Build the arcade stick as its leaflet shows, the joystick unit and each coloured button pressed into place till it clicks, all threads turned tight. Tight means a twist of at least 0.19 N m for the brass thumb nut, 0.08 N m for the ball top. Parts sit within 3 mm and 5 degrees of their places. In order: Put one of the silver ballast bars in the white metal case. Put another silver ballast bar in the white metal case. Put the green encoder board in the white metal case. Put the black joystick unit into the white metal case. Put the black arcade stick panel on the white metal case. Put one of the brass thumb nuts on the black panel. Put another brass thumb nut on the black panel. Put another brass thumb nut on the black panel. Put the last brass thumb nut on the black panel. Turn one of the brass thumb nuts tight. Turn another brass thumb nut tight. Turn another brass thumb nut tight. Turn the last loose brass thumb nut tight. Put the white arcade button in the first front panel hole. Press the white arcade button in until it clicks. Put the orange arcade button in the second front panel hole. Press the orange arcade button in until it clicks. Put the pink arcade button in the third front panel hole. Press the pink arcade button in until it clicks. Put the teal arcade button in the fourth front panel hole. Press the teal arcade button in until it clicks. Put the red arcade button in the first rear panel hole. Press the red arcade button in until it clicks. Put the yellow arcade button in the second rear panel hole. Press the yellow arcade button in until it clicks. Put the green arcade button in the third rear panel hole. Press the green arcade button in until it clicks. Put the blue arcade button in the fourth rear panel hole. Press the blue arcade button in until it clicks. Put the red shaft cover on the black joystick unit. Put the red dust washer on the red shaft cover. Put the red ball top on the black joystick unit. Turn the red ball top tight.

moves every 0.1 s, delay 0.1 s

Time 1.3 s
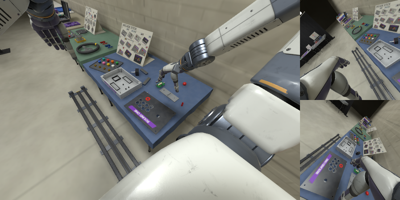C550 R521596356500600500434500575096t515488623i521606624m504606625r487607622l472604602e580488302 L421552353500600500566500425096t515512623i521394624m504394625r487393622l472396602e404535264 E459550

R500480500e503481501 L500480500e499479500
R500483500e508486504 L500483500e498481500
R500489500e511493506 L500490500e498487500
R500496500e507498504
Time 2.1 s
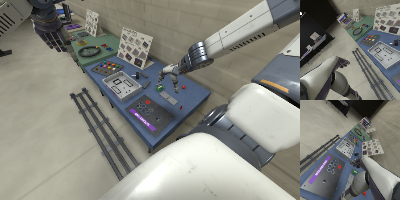C550 R521598356500600500434500575096t515488623i521606624m504606625r487607622l472604602e583491303 L421554353500600500566500425096t515512623i521394624m504394625r487393622l472396602e403536264 E459550

hold
B502500497
B506500492
B512500486
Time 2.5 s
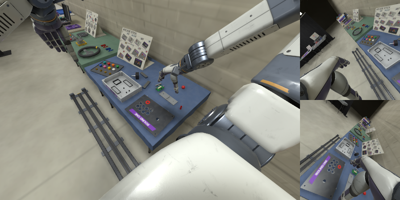C550 R520598356500600500434500575096t515488623i521606624m504606625r487607622l472604602e582491304 L421554353500600500566500425096t515512623i521394624m504394625r487393622l472396602e403536264 E459550

B517500481
B522501475
B526501470
B531501465
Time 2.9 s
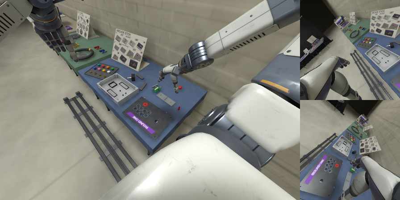C550 R521598356500600500434500575096t515488623i521606624m504606625r487607622l472604602e583491304 L421554353500600500566500425096t515512623i521394624m504394625r487393622l472396602e403536264 E459550

B535503460
L500500501 B540505455
B545507450
B550509446
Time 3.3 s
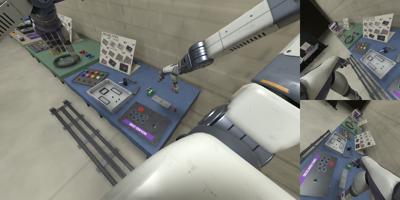C550 R520598356500600500434500575096t515488623i521606624m504606625r487607622l472604602e582492304 L421554353500600500566500425096t515512623i521394624m504394625r487393622l472396602e403536264 E459550

B554511443
B557515440
B560519437
B561522435
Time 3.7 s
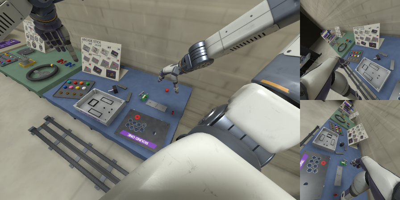C550 R521598356500600500434500575096t515488623i521606624m504606625r487607622l472604602e584491303 L421554353500600500566500425096t515512623i521394624m504394625r487393622l472396602e405536260 E459550

B563527432
B563531431
B564535429
B563538429
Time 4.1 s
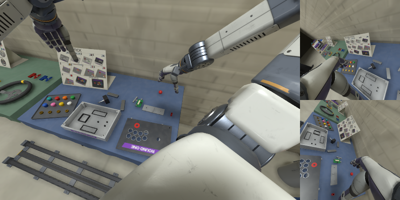C550 R521598356500600500434500575096t515488623i521606624m504606625r487607622l472604602e583491304 L421554353500600500566500425096t515512623i521394624m504394625r487393622l472396602e403536264 E459550

B561542429
B557545429
B554547430
B550549431
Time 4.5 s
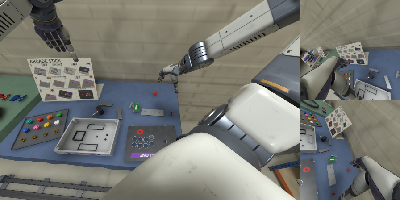C550 R521598356500600500434500575096t515488623i521606624m504606625r487607622l472604602e583491303 L421554353500600500566500425096t515512623i521394624m504394625r487393622l472396602e404536264 E459550

B546550433
B542550435
B537549437
B533548440
